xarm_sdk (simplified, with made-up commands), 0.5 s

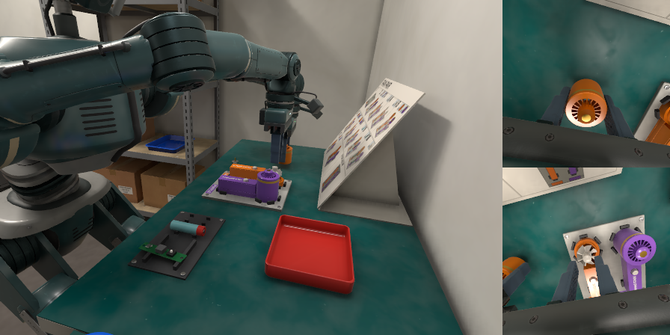R 423 170 884, 0 -1 -100, -1 -100 1, 26. L 420 325 836, 0 0 -100, 0 -100 0, 49. Base. Camera 529 -477 1114, -23 90 -37, 96 27 4
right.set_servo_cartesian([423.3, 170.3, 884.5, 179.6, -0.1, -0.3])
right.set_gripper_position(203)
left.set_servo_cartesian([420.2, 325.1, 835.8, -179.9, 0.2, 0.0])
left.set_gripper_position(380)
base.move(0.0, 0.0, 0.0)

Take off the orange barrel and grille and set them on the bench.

right.set_servo_cartesian([422.9, 169.1, 864.4, 179.6, -0.1, -0.3])
left.set_servo_cartesian([419.1, 325.2, 820.9, -180.6, 0.2, 0.0])
left.set_gripper_position(312)
base.move(-0.1, 0.0, 0.0)
